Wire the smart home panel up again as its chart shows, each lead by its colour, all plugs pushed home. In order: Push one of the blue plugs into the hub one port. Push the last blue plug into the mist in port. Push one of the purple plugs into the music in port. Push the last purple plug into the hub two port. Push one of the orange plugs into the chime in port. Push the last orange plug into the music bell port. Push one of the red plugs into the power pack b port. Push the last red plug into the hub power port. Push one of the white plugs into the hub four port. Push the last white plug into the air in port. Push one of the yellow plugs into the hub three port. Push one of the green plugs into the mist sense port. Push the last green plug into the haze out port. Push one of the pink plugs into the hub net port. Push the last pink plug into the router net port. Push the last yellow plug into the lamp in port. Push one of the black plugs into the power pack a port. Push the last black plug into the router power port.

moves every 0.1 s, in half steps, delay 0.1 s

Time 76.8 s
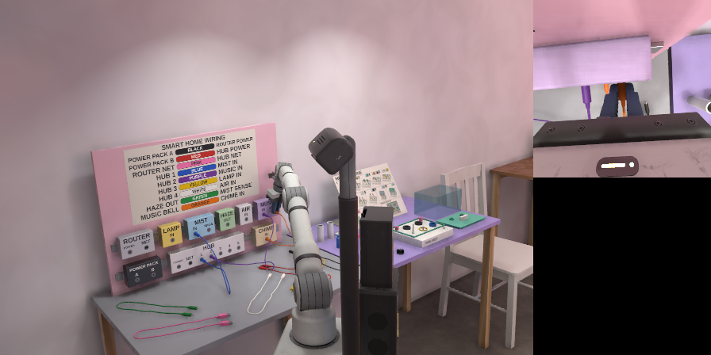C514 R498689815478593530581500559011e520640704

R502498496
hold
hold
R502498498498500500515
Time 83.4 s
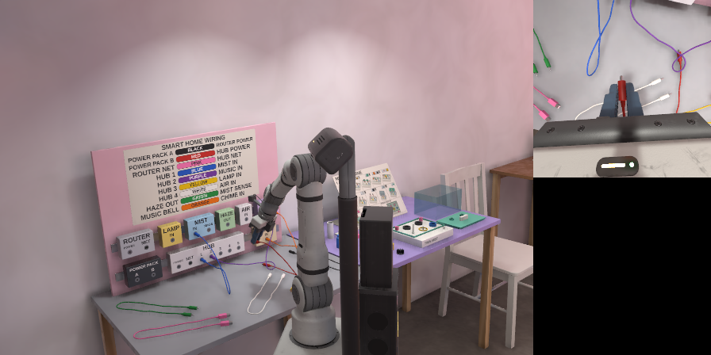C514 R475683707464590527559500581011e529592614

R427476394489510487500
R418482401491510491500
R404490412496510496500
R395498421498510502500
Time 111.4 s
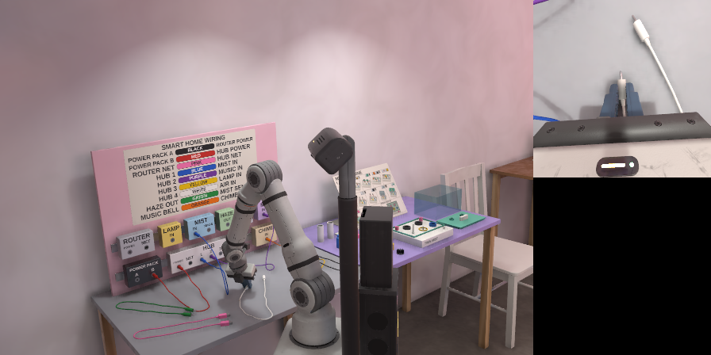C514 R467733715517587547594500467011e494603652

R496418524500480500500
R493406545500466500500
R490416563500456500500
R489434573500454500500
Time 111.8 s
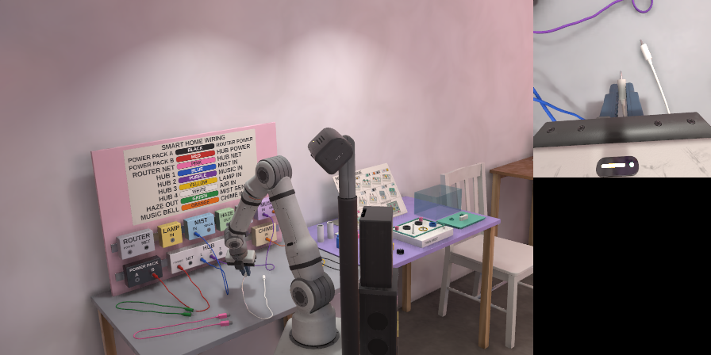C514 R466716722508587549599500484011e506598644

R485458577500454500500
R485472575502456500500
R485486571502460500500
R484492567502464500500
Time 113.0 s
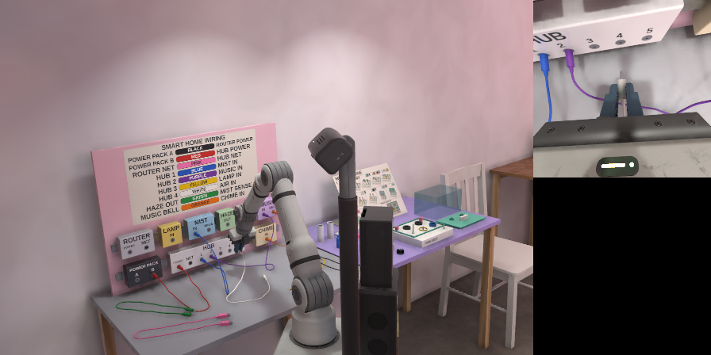C514 R453716766472587540582500557011e502612674

R487516515
R494506504
hold
hold
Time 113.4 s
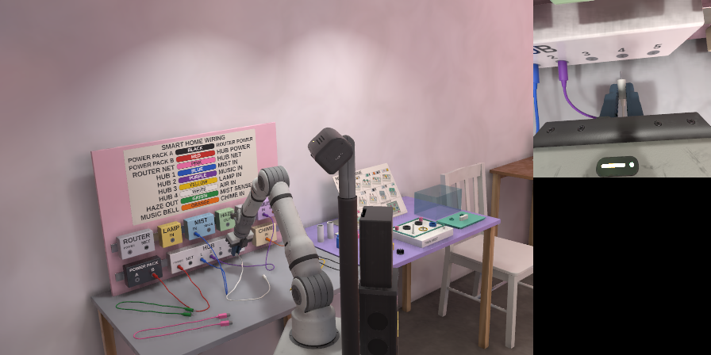C514 R451720769471587541581500559011e500615677

R500500500500498500500
hold
R497500508
R493500518
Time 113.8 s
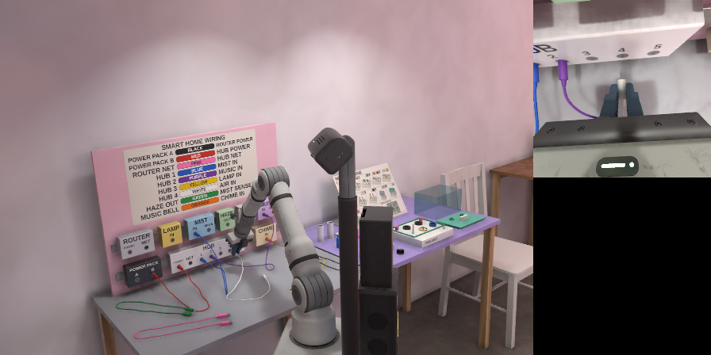C514 R451720769471587540581500559011e500615677

R491502523
R491500521
R491500515
R491498513
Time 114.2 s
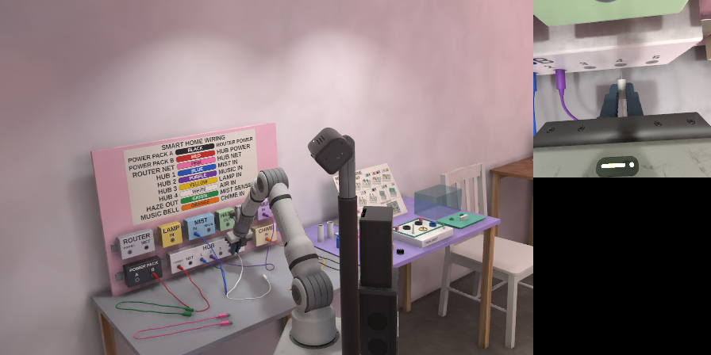C514 R449720773471587540581500559011e499617680

R493500510
R493500510
R493500510
R491500513502500502500
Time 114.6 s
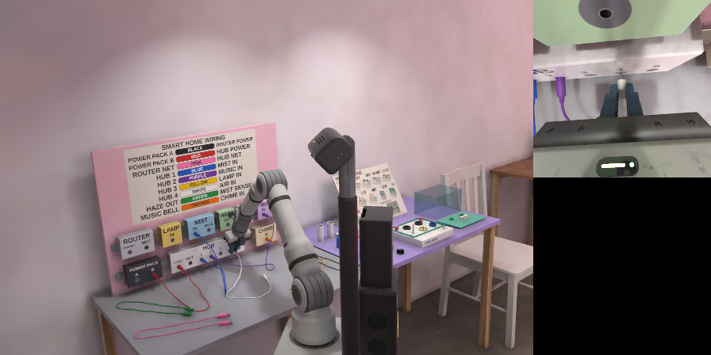C514 R448720775471587540581500559011e498619681

R489500515
R491500515
R487500517
R487500519
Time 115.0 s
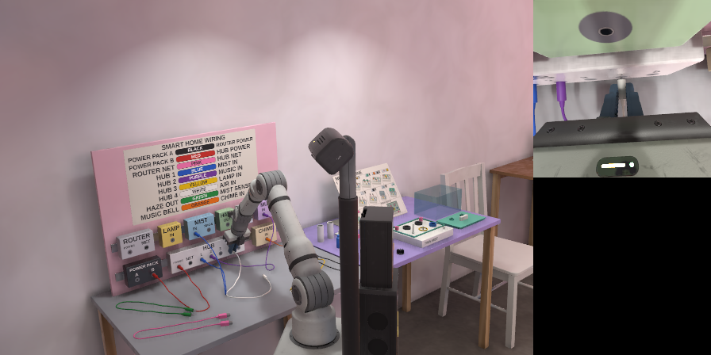C514 R447720777471587540580500559011e498620682

hold
hold
R496500506
R500500500
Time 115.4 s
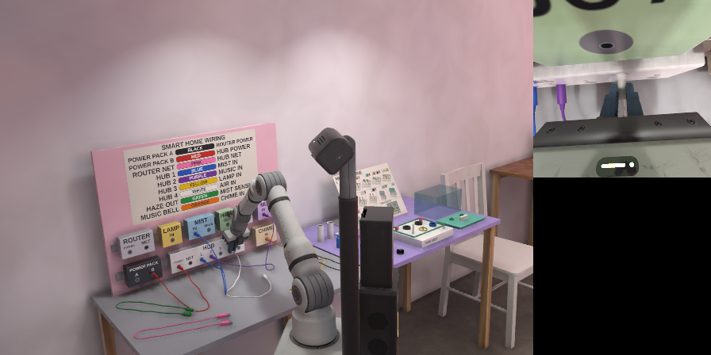C514 R447720777471587539580500559011e498620683

hold
hold
R500498500500500500515
hold
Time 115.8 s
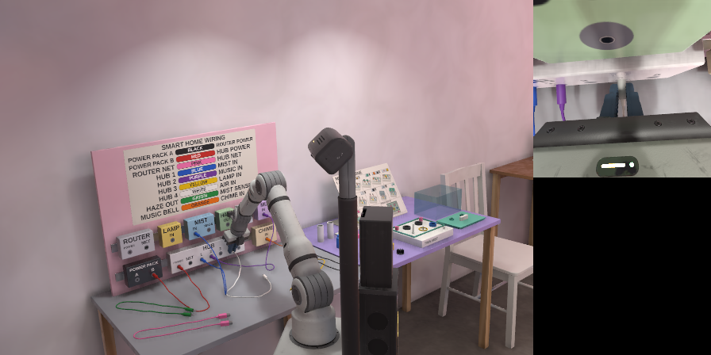C514 R447720777470586541580500559011e498620682

hold
hold
hold
hold
R509480487
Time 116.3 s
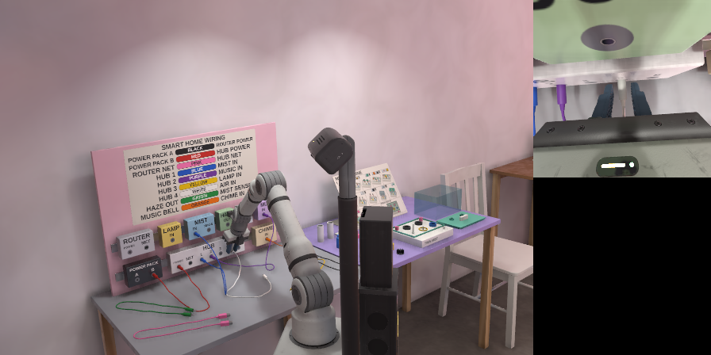C514 R447720777470586541580500559026e498620682

R522460473
R543440449
R560438432
R573450417498506500500
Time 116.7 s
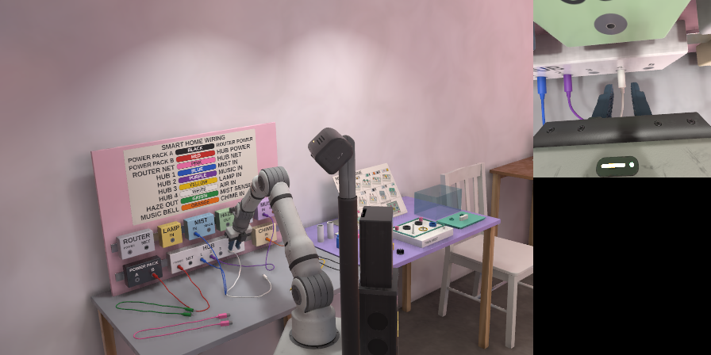C514 R453711770470586541581500559026e504610672

R580472409498512500500
R584496406498516500500
R586512406500518498500
R584534410500520498500
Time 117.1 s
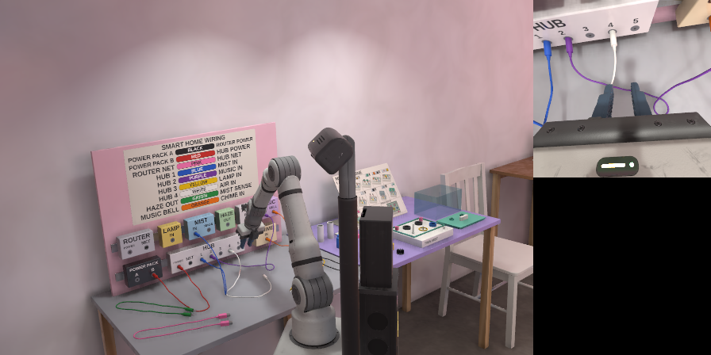C514 R469706751473586543585501552026e513600655

R575552417498520498500
R554562440498516500500
R536564464500512500500
R521556479
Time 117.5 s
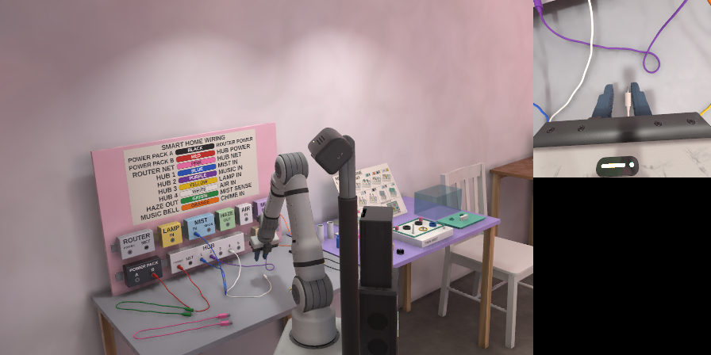C514 R482717736479586546591500541026e516598651

R511538489498504498500
R506520496
R504512500
R502506500
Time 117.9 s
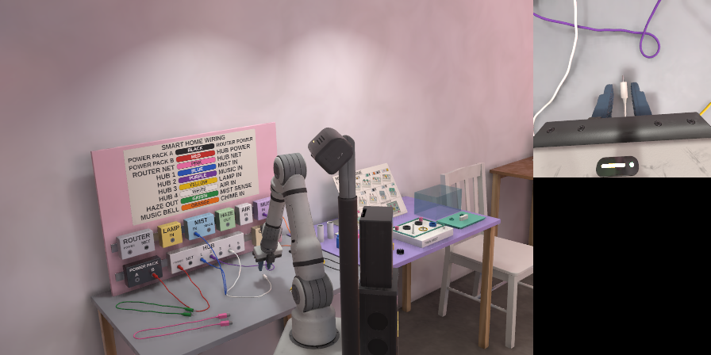C514 R484724734481587546592500539026e515599654

hold
hold
hold
R500510500500500500500
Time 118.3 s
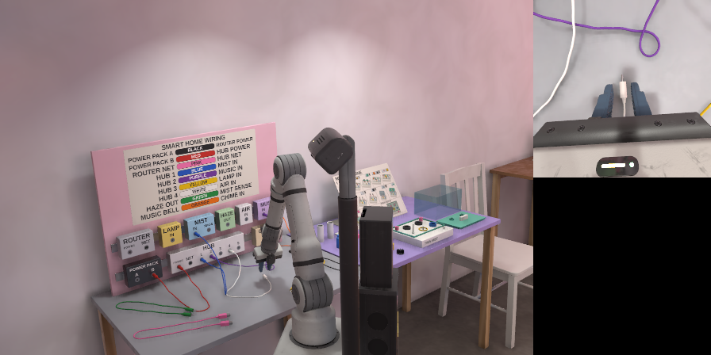C514 R484724734481587546592500539026e515599655

R500520500500502498500
R500520500
hold
hold
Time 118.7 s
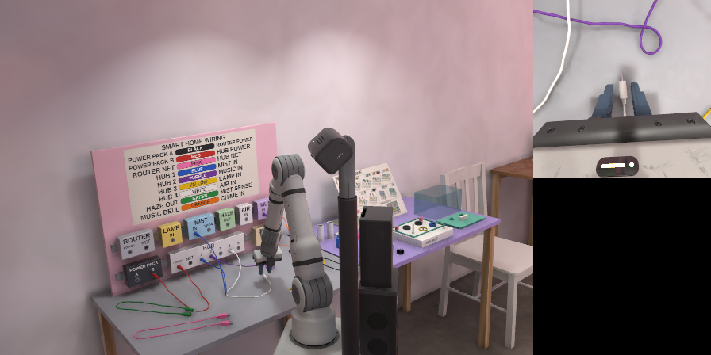C514 R484727734483587546593499538026e513600657

hold
R500500500500500500500
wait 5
R500498500
hold
hold
R500506500492500497474
R500512500484500493500e495508516
R500518502482500493500
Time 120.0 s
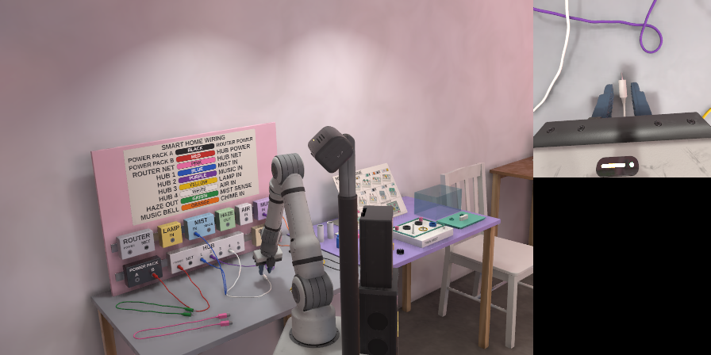C514 R484729735483589542592500538022e512600660

R506518500483500491500
R506510502
R500518500
R498518498
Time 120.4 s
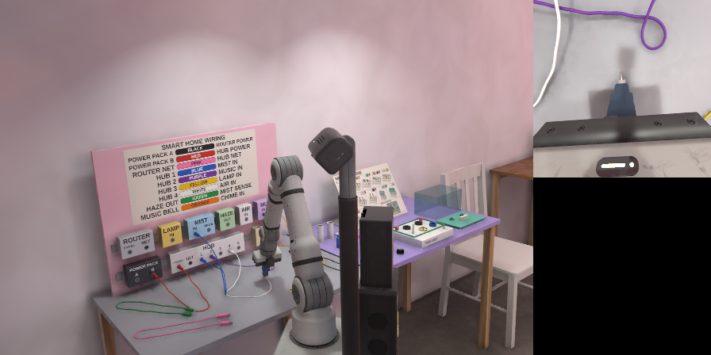C514 R485731735486592536592499538000e512602661

R500520500
hold
hold
hold
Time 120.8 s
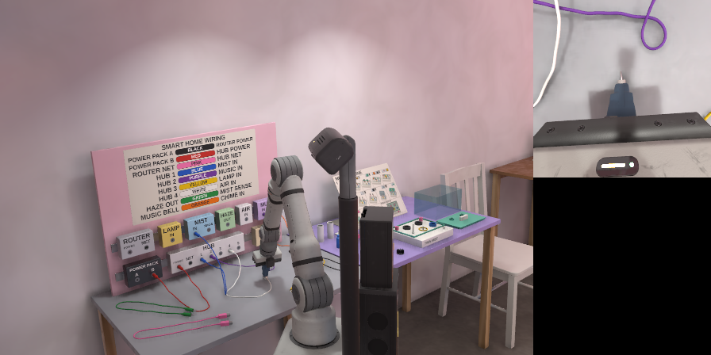C514 R485731735486592536592499538000e512602661

R498520498498500500526
hold
hold
hold
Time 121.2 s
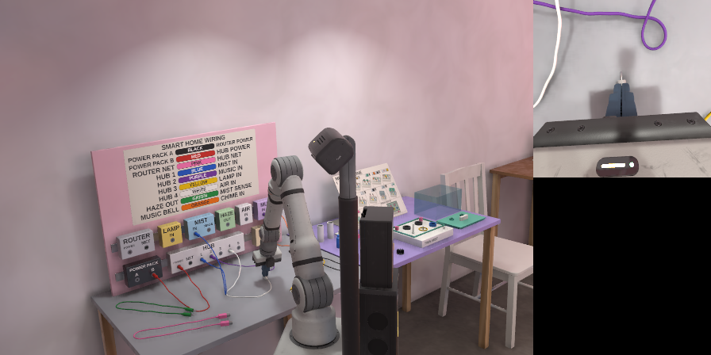C514 R485731735486592536592499538012e512603661

hold
hold
R500498500500500500500
R500496500
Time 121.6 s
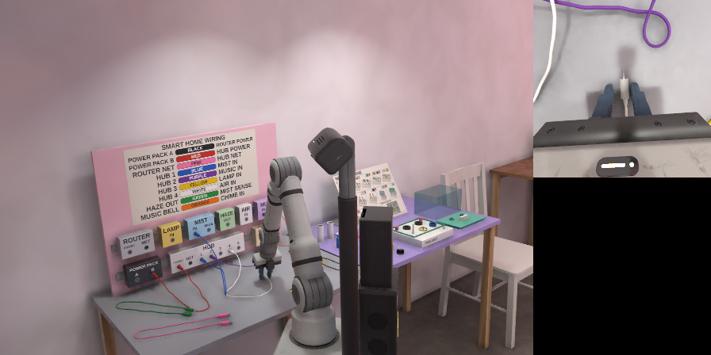C514 R484733734486593535592499538026e511603663

R500494500
R500490500
R500486500
R500482500502500500500
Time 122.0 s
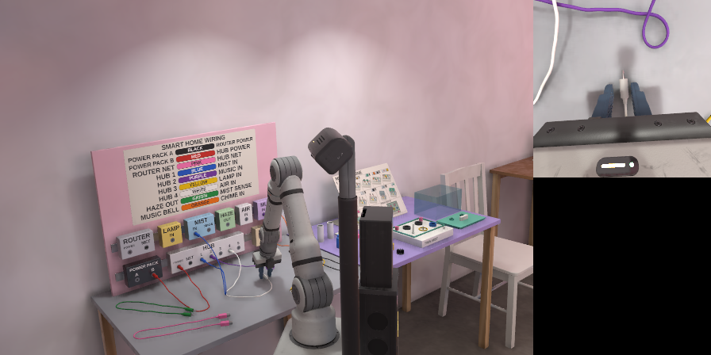C514 R484731734486593535592499538026e512603662

R500480500506500502500
R500482500512500505500
R500486500518502507500
R500490500516502505500
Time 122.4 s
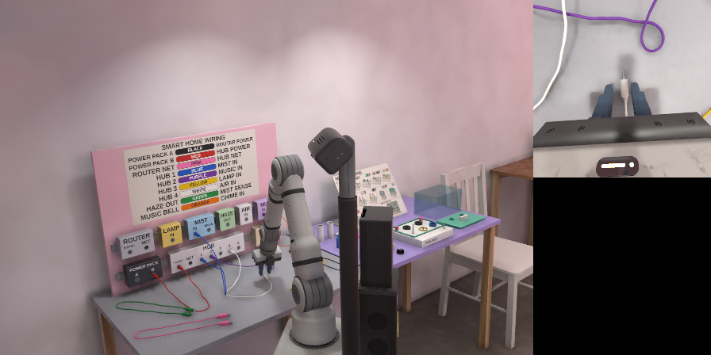C514 R484728734484589543593499538026e513601658

hold
R500500500502500500500
hold
hold
R500502500494500498500
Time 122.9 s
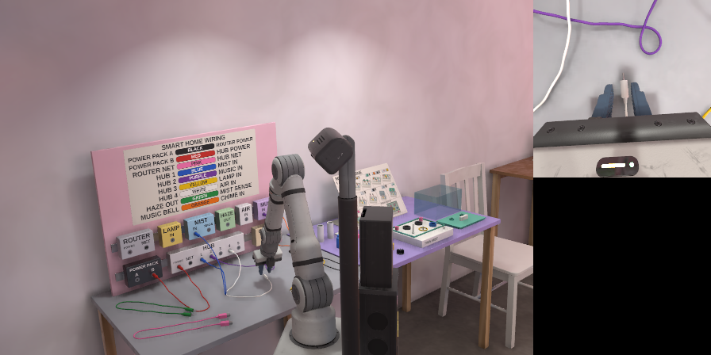C514 R484727734483587546593498537026e513600657

R502506502484500495500
R504512504480500493500
R504518504480498493500
R502520502486498495500
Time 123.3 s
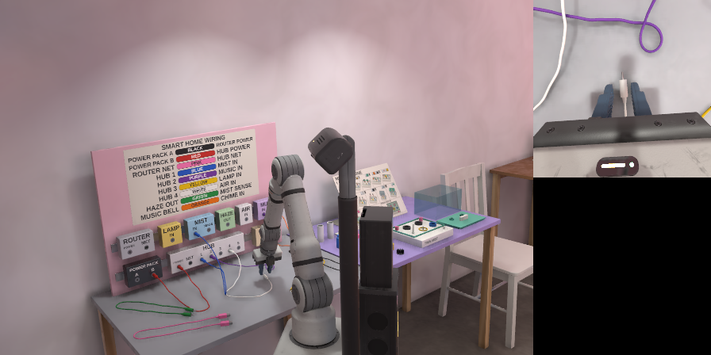C514 R485729735486592536593499538026e513602661

R500520500
R500516498
R500512498
hold
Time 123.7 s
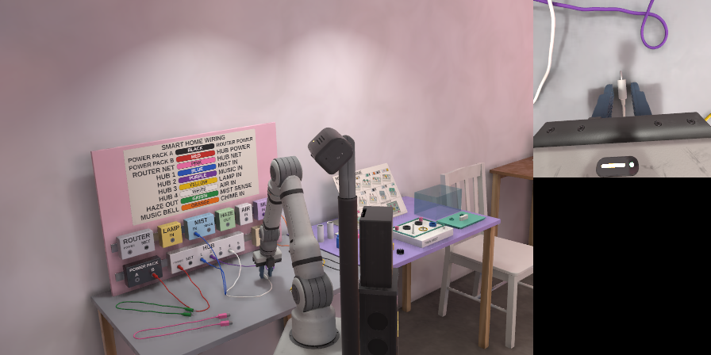C514 R485733735487594532592500538026e512604664

hold
hold
R500500500500500500474
hold
hold
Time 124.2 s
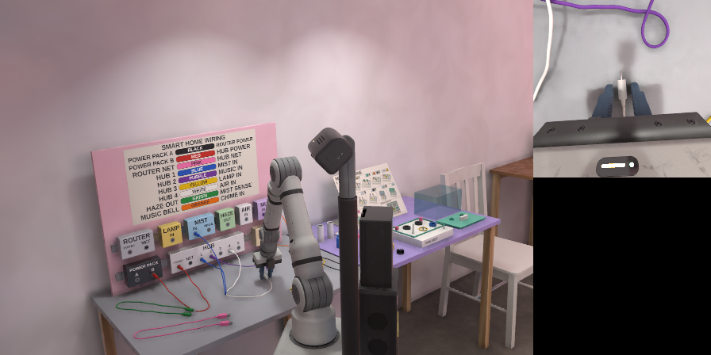C514 R485733735487594532592500538026e511604664

hold
hold
hold
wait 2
R500476502
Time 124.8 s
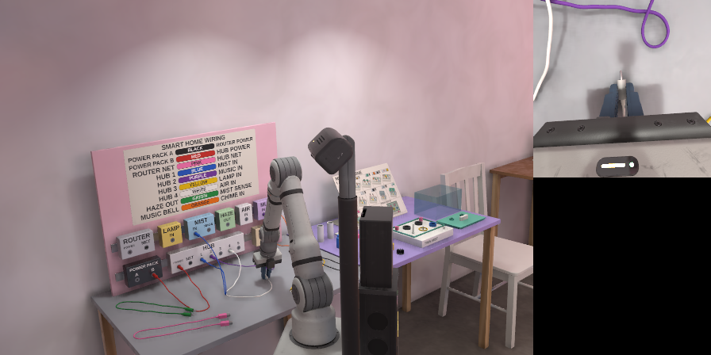C514 R485733735487594532592500538011e511604664

R502448504
R505414508
R505392514
R508382526500498500500
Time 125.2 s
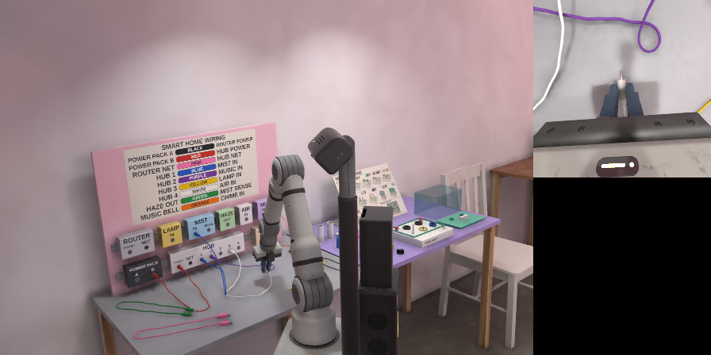C514 R486721736487594532592500539011e515599654

R510382535500494500500
R511390551500490500500
R506398564500486500500
R495418582500482500500
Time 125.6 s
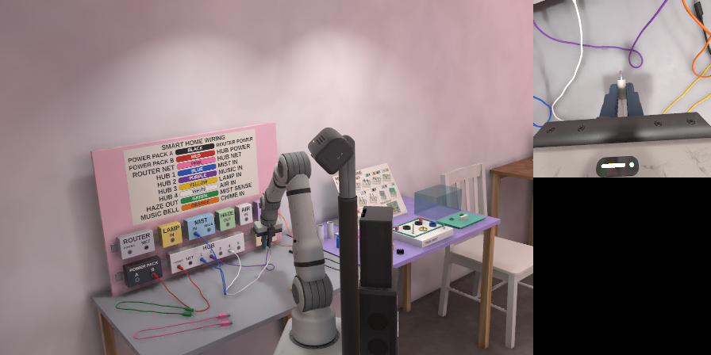C514 R488697744485594531590500543011e519597648

R482440597500482500500
R467468608500482500500
R455490611500484500500
R445506606502488500500
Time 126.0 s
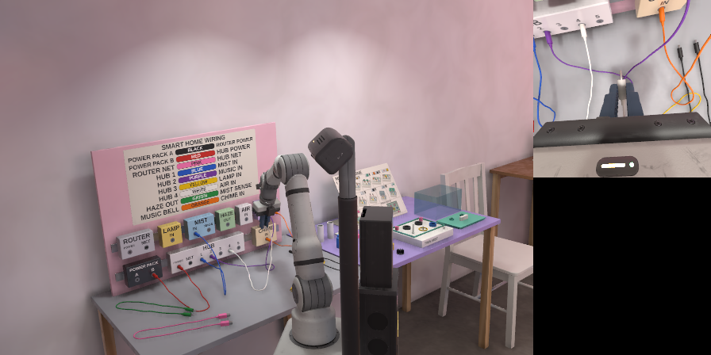C514 R483686764482594528584500555011e515604665

R442512594502492500500
R452512569
R469510546
R483504521502498502500
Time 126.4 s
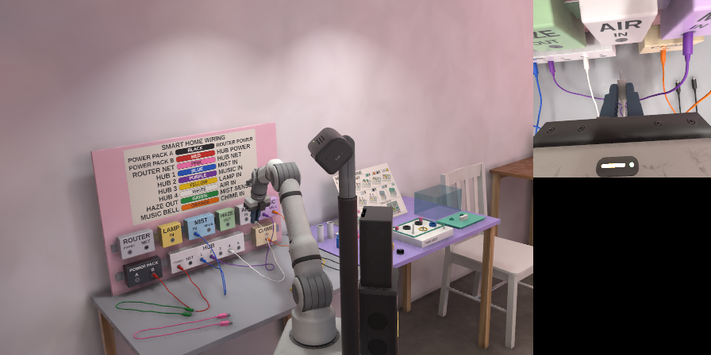C514 R473688782481594527581499559011e510614679

hold
R500500500500500500500
hold
hold
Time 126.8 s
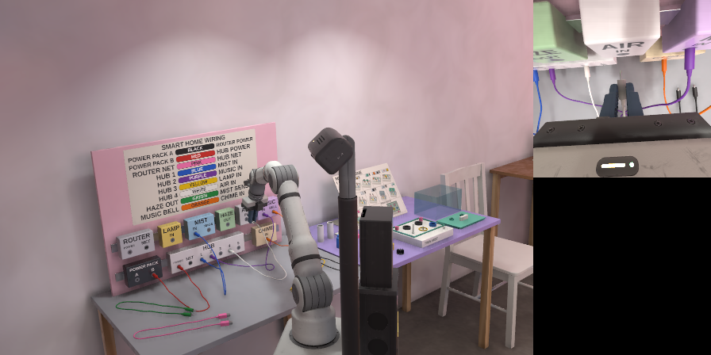C514 R472688784480594528581500559011e509615680

R499502508
R495502518
R491504523
R489502521
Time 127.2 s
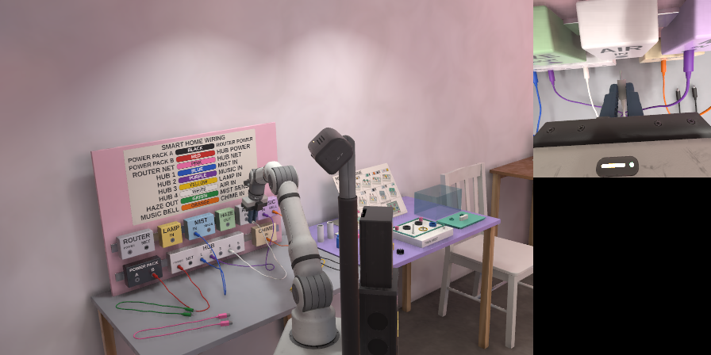C514 R471689786480594528581500559011e509617683

R491500515
R493500512
R493500510
R493498510
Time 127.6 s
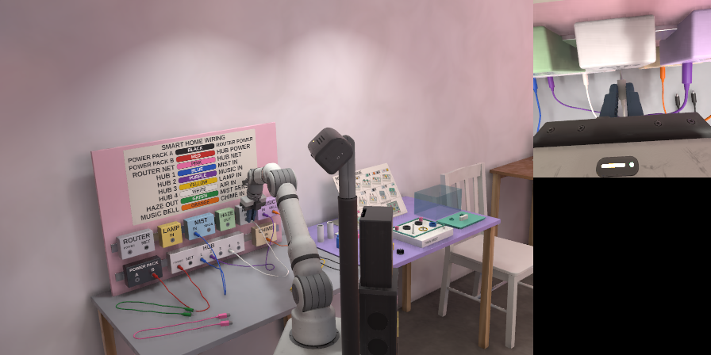C514 R469689789480594528581500559011e507620685

R493500510
R491500513
R489500513
R491500513
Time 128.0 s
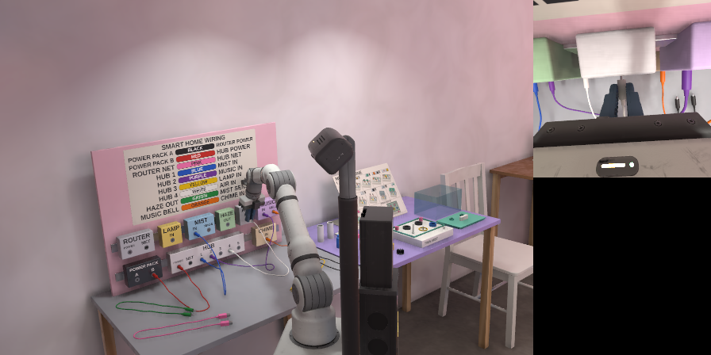C514 R468689791481594527580500559011e506622687

R489500517
R487500519
R489500515
hold
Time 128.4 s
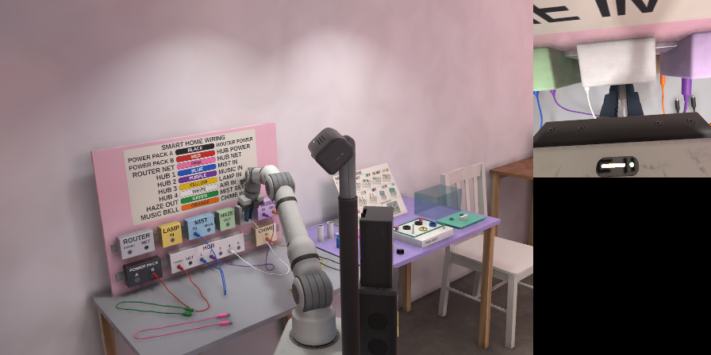C514 R467689792481595526580500559011e506624689

R496500506
R500500500
R502500498
hold
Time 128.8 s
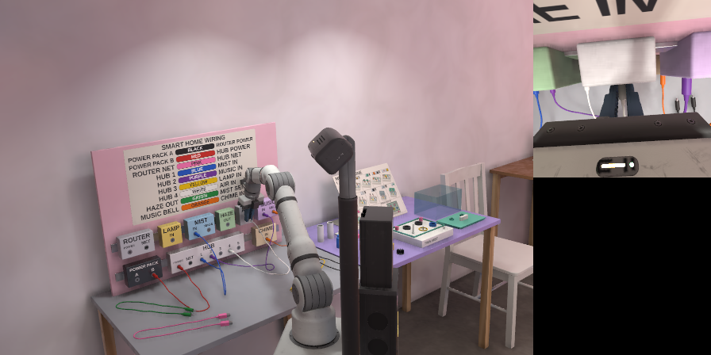C514 R467689792480594528581499559011e506622688

hold
R502500498500500500514
hold
hold
hold
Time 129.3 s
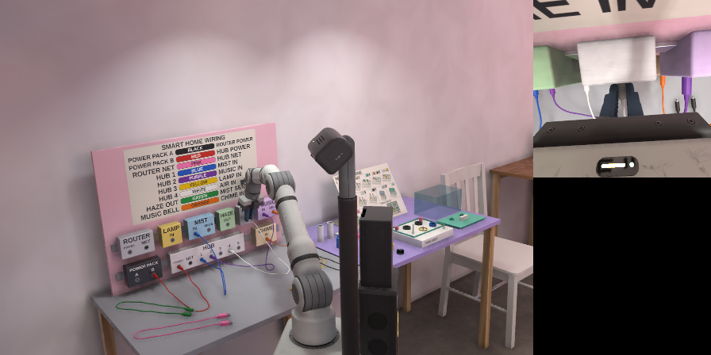C514 R467689792480594528581499559019e506622687

hold
hold
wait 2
R507478490500496500500
R516458473500490500500
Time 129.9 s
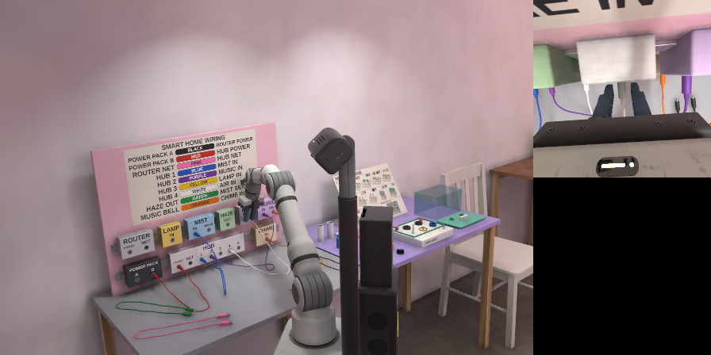C514 R467689792480594528580499559025e507621687

R534446440502470502500
R549454413502450504500
R556472398502438504500
R554492398502434504500
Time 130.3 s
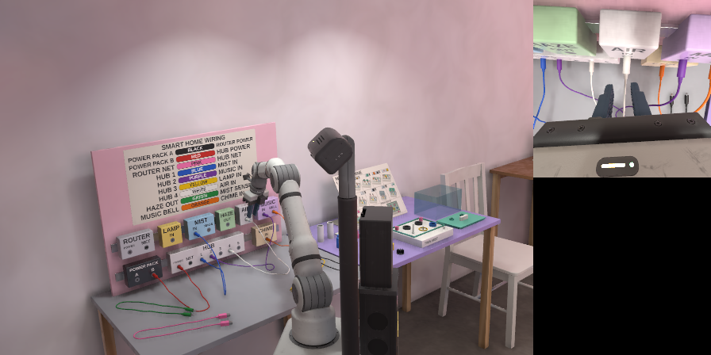C514 R475679778472593523563499578025e515609673

R552510400500432504500
R550518403500430506500
R548526407500430506500
R546532409498432504500
